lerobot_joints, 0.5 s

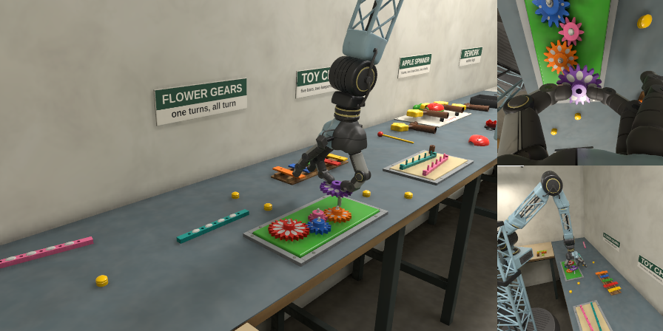R joints 74 43 25 131 103 -17 -101, 361 -389 77, 4 -7 -100, 51 -86 8, 23, tips 0 -26 158, 30 110 167, 0 20 160, -30 111 167. Torso joints 586. Base. Camera 765 534 478, -18 -93 -33, -98 19 0
{"j1.pos": 74.2, "j2.pos": 43.3, "j3.pos": 24.9, "j4.pos": 130.8, "j5.pos": 102.9, "j6.pos": -17.3, "j7.pos": -100.9, "grip.pos": 15, "thumb_x.pos": 0.0, "thumb_y.pos": -25.7, "thumb_z.pos": 157.8, "index_x.pos": 30.3, "index_y.pos": 109.7, "index_z.pos": 167.5, "middle_x.pos": 0.0, "middle_y.pos": 20.1, "middle_z.pos": 159.8, "ring_x.pos": -30.3, "ring_y.pos": 110.7, "ring_z.pos": 167.3, "t1.pos": 586.3, "forward.pos": 0.0, "left.pos": 0.0, "turn_left.pos": 0.0}

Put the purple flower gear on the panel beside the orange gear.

{"j1.pos": 79.0, "j2.pos": 45.4, "j3.pos": 27.9, "j4.pos": 129.2, "j5.pos": 108.6, "j6.pos": -20.7, "j7.pos": -110.1, "grip.pos": 5, "thumb_x.pos": 0.0, "thumb_y.pos": -24.4, "thumb_z.pos": 157.7, "index_x.pos": 30.3, "index_y.pos": 109.8, "index_z.pos": 167.4, "middle_x.pos": 0.0, "middle_y.pos": 17.8, "middle_z.pos": 158.8, "ring_x.pos": -30.3, "ring_y.pos": 110.8, "ring_z.pos": 167.2, "t1.pos": 586.3, "forward.pos": 0.1, "left.pos": 0.0, "turn_left.pos": 0.0}
